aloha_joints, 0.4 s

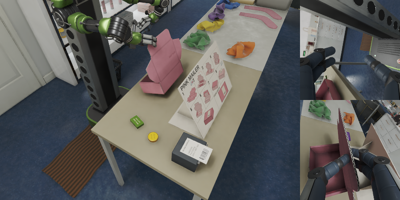R joints 4 -9 109 44 -109 -16, 454 -71 1064, 49 73 -48, 81 -17 56, 0, tips 0 -7 144, 12 7 146, -12 5 146. L joints 57 -16 89 -6 -100 -160, 132 280 897, -36 -83 -43, -9 49 -87, 56, tips 0 37 146, 12 -36 146, -12 -36 147. Torso joints 821. Base. Camera 935 -807 1597, -40 56 -73, 84 54 -5
[0.987, -0.274, 1.545, -0.106, -1.737, -2.788, 0.45, 0.000, 0.037, 0.146, 0.012, -0.036, 0.146, -0.012, -0.036, 0.147, 0.078, -0.156, 1.907, 0.764, -1.902, -0.271, 0.00, 0.000, -0.007, 0.144, 0.012, 0.007, 0.146, -0.012, 0.005, 0.146, 0.821, 0.000, 0.000, 0.000]

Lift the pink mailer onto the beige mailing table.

[0.987, -0.274, 1.545, -0.106, -1.738, -2.788, 0.45, 0.000, 0.037, 0.146, 0.012, -0.036, 0.146, -0.012, -0.037, 0.146, 0.068, -0.026, 1.743, 0.770, -1.913, -0.236, 0.00, 0.000, 0.018, 0.129, 0.012, -0.019, 0.130, -0.012, -0.022, 0.129, 0.821, 0.000, 0.000, 0.000]
